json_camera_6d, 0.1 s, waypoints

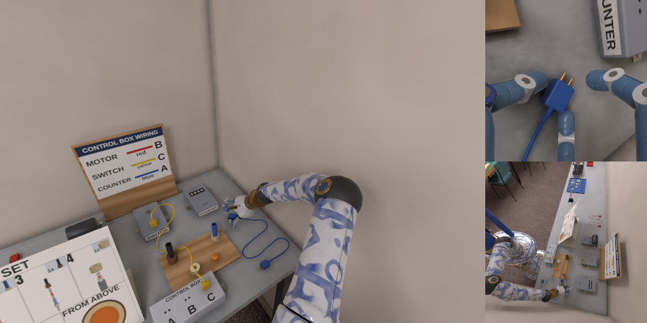R -48 221 990, -52 45 73, 15 -79 59, 43, tips 0 -29 146, 26 15 146, -26 16 146. Base. Head -33 35. Camera 1547, 0 -82 -57
{"arm": {"position": [-0.048, 0.221, 0.990], "rotation": [-0.841, -0.421, -0.339, 0.155, -0.789, 0.595], "gripper": 0.043, "thumb": [0.000, -0.029, 0.146], "index": [0.026, 0.015, 0.146], "middle": [-0.026, 0.016, 0.146]}, "base": [0.000, 0.000, 0.000], "head": [-0.584, 0.605]}

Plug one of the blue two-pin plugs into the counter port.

{"arm": {"position": [-0.047, 0.228, 0.996], "rotation": [-0.839, -0.428, -0.336, 0.166, -0.789, 0.591], "gripper": 0.046, "thumb": [0.000, -0.032, 0.147], "index": [0.026, 0.015, 0.146], "middle": [-0.026, 0.014, 0.147]}, "base": [0.000, 0.000, 0.000], "head": [-0.584, 0.614]}
